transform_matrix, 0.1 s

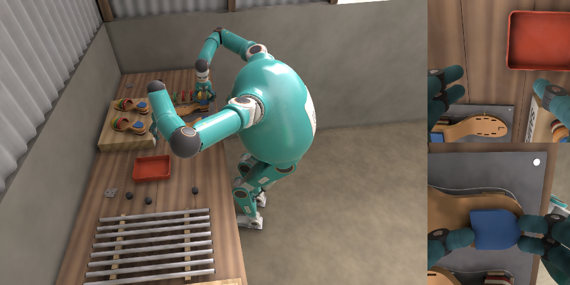R 355 -145 68, 0 0 -100, -92 -38 -1, 40, tips 0 -32 129, 12 26 130, -12 25 131. L 385 294 200, -1 0 -100, 95 32 -1, 73, tips 0 46 145, 12 -44 146, -12 -44 147. Base. Camera -45 1010 956, 21 -67 -71, -97 -25 -4
right matrix: 0.382 -0.924 0.005 0.355 -0.924 -0.382 0.004 -0.145 -0.002 -0.006 -1.000 0.068; gripper: 0.040; thumb: 0.000 -0.032 0.129; index: 0.012 0.026 0.130; middle: -0.012 0.025 0.131
left matrix: -0.320 0.947 -0.011 0.385 0.947 0.320 0.001 0.294 0.005 -0.010 -1.000 0.200; gripper: 0.073; thumb: 0.000 0.046 0.145; index: 0.012 -0.044 0.146; middle: -0.012 -0.044 0.147
base: 0.000 0.000 0.000

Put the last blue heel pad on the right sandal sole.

right matrix: 0.382 -0.924 0.002 0.356 -0.924 -0.382 0.003 -0.146 -0.002 -0.003 -1.000 0.072; gripper: 0.047; thumb: 0.000 -0.036 0.129; index: 0.012 0.030 0.130; middle: -0.012 0.029 0.131
left thumb: 0.000 0.046 0.146
